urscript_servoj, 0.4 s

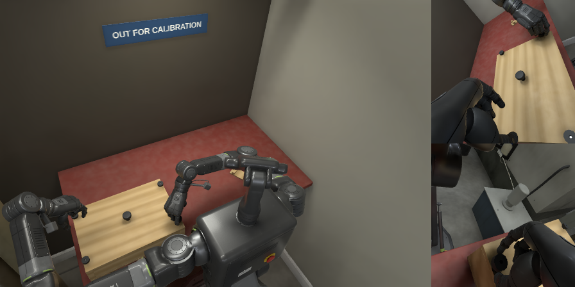R joints 74 9 -79 104 97 -72 -39, 259 118 963, 0 0 -100, -64 77 0, 17, tips 8 25 124, 22 68 125, 7 45 65, -10 41 59, -22 41 54. L joints 82 93 -63 91 124 -91 -61, 337 479 1103, 0 0 -100, -41 91 0, 28, tips 15 -17 124, 15 -77 126, 7 -43 74, -10 -40 66, -22 -39 60. Torso joints 318. Base. Camera -318 369 2026, 59 -41 -69, -49 -87 9
servoj([1.2838, 0.1504, -1.3798, 1.8152, 1.6995, -1.2622, -0.6798]) # right
rq_move(211) # right
set_thumb([0.008, 0.025, 0.124]) # right
set_index([0.022, 0.068, 0.125]) # right
set_middle([0.007, 0.045, 0.065]) # right
set_ring([-0.010, 0.041, 0.059]) # right
set_little([-0.022, 0.041, 0.054]) # right
servoj([1.4335, 1.6197, -1.0991, 1.5947, 2.1691, -1.5930, -1.0660]) # left
rq_move(181) # left
set_thumb([0.015, -0.017, 0.124]) # left
set_index([0.015, -0.077, 0.126]) # left
set_middle([0.007, -0.043, 0.074]) # left
set_ring([-0.010, -0.040, 0.066]) # left
set_little([-0.022, -0.039, 0.060]) # left
set_torso([0.318])
set_base([0.000, 0.000, 0.0000])

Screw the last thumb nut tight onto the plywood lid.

rq_move(255) # right
set_thumb([0.005, 0.040, 0.124]) # right
set_index([0.027, 0.052, 0.124]) # right
set_middle([0.007, 0.044, 0.067]) # right
set_ring([-0.010, 0.041, 0.061]) # right
set_little([-0.021, 0.041, 0.055]) # right
set_thumb([0.016, -0.017, 0.124]) # left
set_little([-0.021, -0.039, 0.060]) # left
set_base([0.000, 0.000, -0.0002])
